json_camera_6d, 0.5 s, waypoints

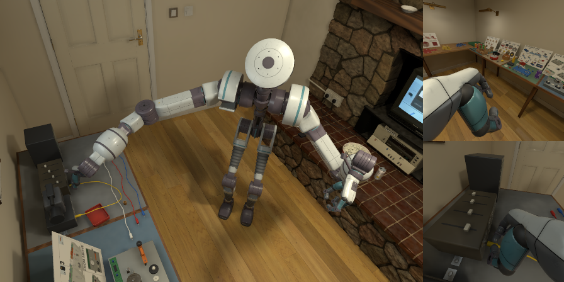R -785 252 1717, -41 82 39, -39 -55 74, 0, tips 25 43 133, 27 68 137, 9 55 79. L 521 283 1372, -63 56 53, 2 -68 73, 14, tips 24 -34 133, 26 -83 135, 8 -54 93. Base. Camera 2218, 7 -73 -68
{"right": {"position": [-0.785, 0.252, 1.717], "rotation": [-0.826, -0.152, -0.543, -0.386, -0.549, 0.741], "gripper": 0.000, "thumb": [0.025, 0.043, 0.133], "index": [0.027, 0.068, 0.137], "middle": [0.009, 0.055, 0.079]}, "left": {"position": [0.521, 0.283, 1.372], "rotation": [-0.773, -0.474, -0.421, 0.017, -0.679, 0.734], "gripper": 0.014, "thumb": [0.024, -0.034, 0.133], "index": [0.026, -0.083, 0.135], "middle": [0.008, -0.054, 0.093]}, "base": [0.000, 0.000, 0.000]}

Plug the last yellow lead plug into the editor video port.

{"right": {"position": [-0.787, 0.252, 1.716], "rotation": [-0.826, -0.154, -0.542, -0.384, -0.550, 0.742], "gripper": 0.001, "thumb": [0.028, 0.064, 0.122], "index": [0.032, 0.048, 0.123], "middle": [0.009, 0.055, 0.079]}, "left": {"position": [0.521, 0.283, 1.372], "rotation": [-0.774, -0.474, -0.421, 0.017, -0.679, 0.734], "gripper": 0.014, "thumb": [0.024, -0.034, 0.133], "index": [0.026, -0.083, 0.135], "middle": [0.008, -0.054, 0.093]}, "base": [0.000, 0.000, 0.000]}
